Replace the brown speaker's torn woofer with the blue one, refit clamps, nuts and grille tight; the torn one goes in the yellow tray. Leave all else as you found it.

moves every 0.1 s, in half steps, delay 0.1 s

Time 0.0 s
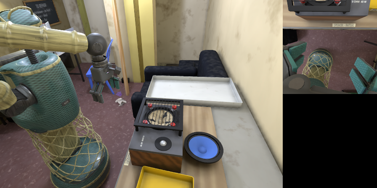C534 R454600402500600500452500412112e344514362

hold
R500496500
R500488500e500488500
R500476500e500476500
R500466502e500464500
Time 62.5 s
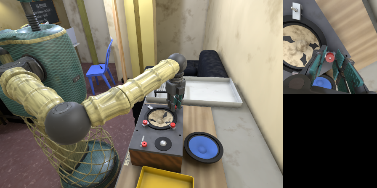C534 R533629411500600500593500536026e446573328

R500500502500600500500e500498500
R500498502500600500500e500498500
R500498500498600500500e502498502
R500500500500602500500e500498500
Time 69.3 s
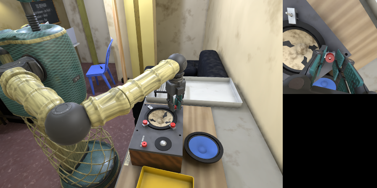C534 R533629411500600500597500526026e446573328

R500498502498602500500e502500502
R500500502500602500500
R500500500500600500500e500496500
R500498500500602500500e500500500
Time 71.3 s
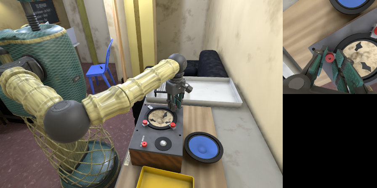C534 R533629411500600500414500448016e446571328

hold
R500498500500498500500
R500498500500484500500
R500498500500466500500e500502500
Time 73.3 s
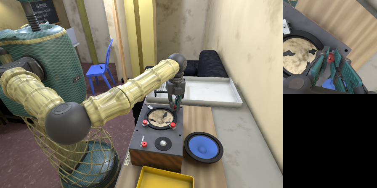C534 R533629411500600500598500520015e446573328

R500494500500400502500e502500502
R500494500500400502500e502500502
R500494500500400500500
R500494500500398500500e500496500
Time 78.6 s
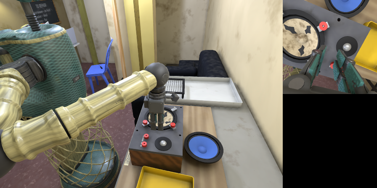C534 R509621373499600500475500403029e413568301

R535500515498606498500e529494518
R535500515500606500500e531496520
R535500513500604500500e527496518
R533500514498602500500e529496520
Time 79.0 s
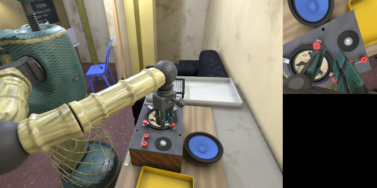C534 R517621376500600500414500449029e420566305

R533500514498602500500e527492520
R531502514500594498500e527496520
R525504510500580498500e521500516
R516502505500548500500
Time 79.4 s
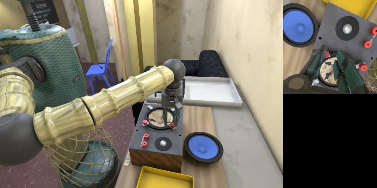C534 R524622379500600500402500521029e426566310

hold
R500500502
hold
hold
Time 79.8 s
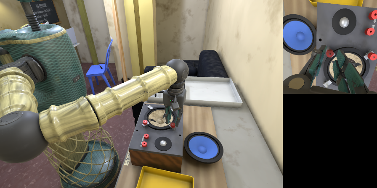C534 R526622379499600500409499541029e428565311

hold
R500510500
R500522502
R498528502
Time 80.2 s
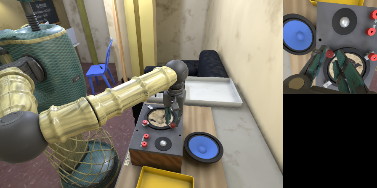C534 R526624380500600500409499541029e427566311

R498528500
R500520500e498512498
R500510502e498512498
R500504502
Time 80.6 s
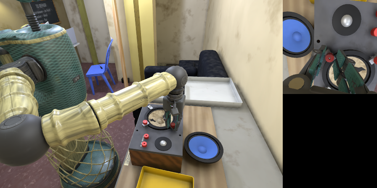C534 R526629379500600500409499541029e427568311

hold
R500500502500500500470
hold
hold
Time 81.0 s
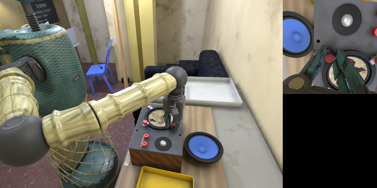C534 R526629380500600500409499541023e428569311

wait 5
R498498502
hold
hold
R498498502500458500500e500500500
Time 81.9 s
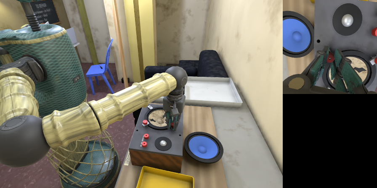C534 R526629380500600500409500540016e428569311

R498498502500414498500e500502500
R498498502500398500500e500502500
R498498502500396500500e500502500
R498498502500396500500e498504498
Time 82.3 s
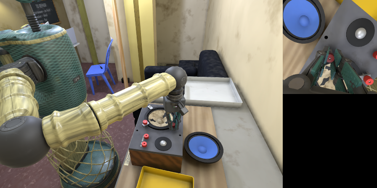C534 R526629380500600500401500483015e427569311

R498498502500396500500e498506498
R498498502500398500500e500502500
R498498502500398500500e500504500
R498498502500398500500e500502500
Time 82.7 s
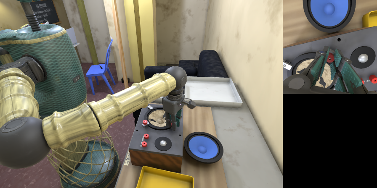C534 R526629380500600500440500420015e427570310

R498498502500398500500e500500500
R498498502500396500500e500502500
R498498502500398500500e498506498
R498498502500398500500e498506498
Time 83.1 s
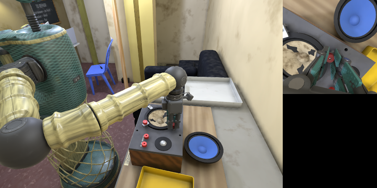C534 R526629380500600500512500401015e427570311

R498498502500398500500
R498498502500398500500e500504500
R498498502500400500500
R498498502500398500500e500502500
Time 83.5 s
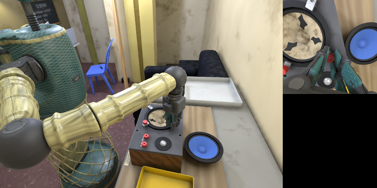C534 R526629380501600500577499436015e427571310

R498498502500398500500e500504500
R500498502500400500500e500504500
R500498502500398502500e500502500
R500498502500398502500e500502500
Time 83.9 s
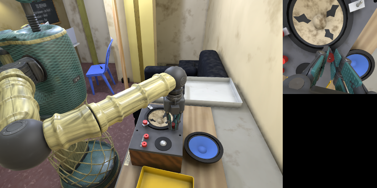C534 R526629380501600500599499516015e427571310

R498498502500400500500e500502500
R498498502500400500500e500500500
R500498502500400500500e504502502
R500498502500398502500e500502500
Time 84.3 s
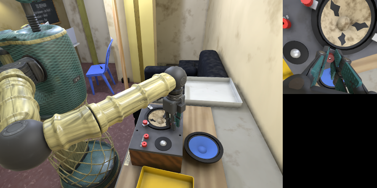C534 R526629380501600500569499573015e427572310

R500498502500400500500e500500500
R500498502500430500500
R500498502500468500500
hold
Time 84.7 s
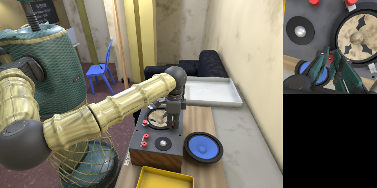C534 R526629380501600500516500599015e427572310

hold
R500498502500516502511e500504500
R500498502500536502500
R500498500498564500500e500502500
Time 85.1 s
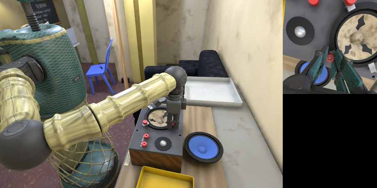C534 R526629380500600500527500596026e428572311

R500498500498588500500
R498500500500600500500e500498500
R500500502500602500500e500502500
R500500502500602500500e500500500
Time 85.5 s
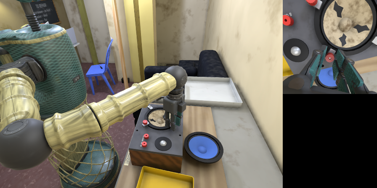C534 R526629380500600500577500564027e428571311

R500498500500600498500e500496500
R500498500498600498500e500498500
R498500500500600500500
R500500502500600500500e500498500
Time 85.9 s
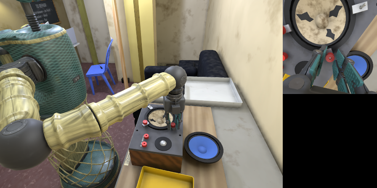C534 R526629380501600500600499494027e427571310

R500500500500602500500e500500500
R500500502500602500500e500500500
R500498500500600500500e500498500
R500498502500600500500e500500500
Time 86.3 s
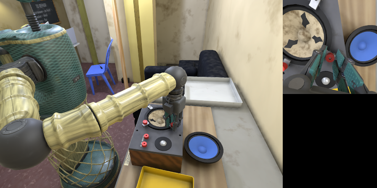C534 R526629380500600500568500427027e427571310

R500500502500602500500
R500500500500602500500e500498500
R500498500498600500500
R500500502500600500500e500502500
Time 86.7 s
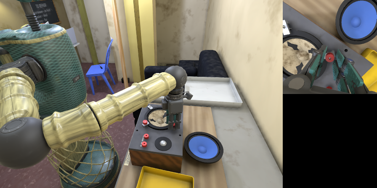C534 R526629380500600500500500400027e427570310

R500498502500602500500
R498502500500602500500e500500500
R500498500500602500500
R500500502500600500500e500500500
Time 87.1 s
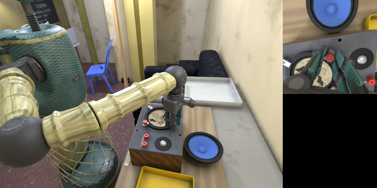C534 R526629380500600500431500428027e427569311

R500498502500600500500e500500500
R500500502500602500500e500500500
R500500500498598500500
R500500500498566500500e500500500
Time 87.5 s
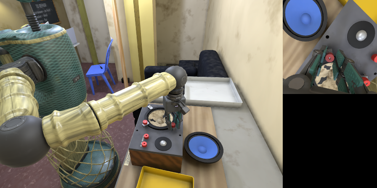C534 R526629380500600500400500503027e428568311

R500498502500528500500
hold
hold
R500500500500498500473
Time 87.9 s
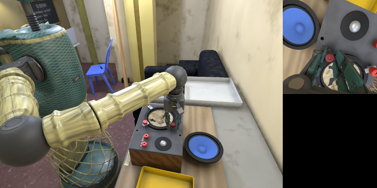C534 R526629380500600500401500515027e428569311

hold
hold
hold
R500500502500498500500
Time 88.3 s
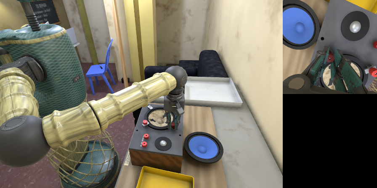C534 R526629380500600500401500515015e428569311

R500500502500468500500
R500500502500426500500e500500500
R498500502500404500500e498508498
R498500502500400500500
